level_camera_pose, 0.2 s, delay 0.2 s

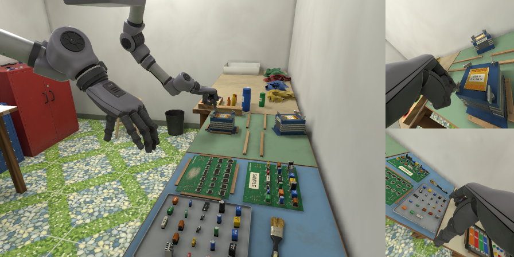R -146 248 517, 0 100 0, 96 0 -27, 96, tips 15 -12 123, 26 105 124, 5 106 125, -16 106 122, -40 102 103. L 108 426 1273, 34 94 8, -85 35 -40, 0, tips 21 -44 80, 20 -46 124, 5 -44 75, -11 -40 66, -27 -37 60. Base. Camera 1316, -1 40 92, 100 2 0
R463562379500600500596500473096t500500500i500500500m500500500r500500500l500500500 L527607568534594508415535460000t500500500i500500500m500500500r500500500l500500500 B500500500

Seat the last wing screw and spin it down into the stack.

L526607568534594508415534460000i500496501r500501500
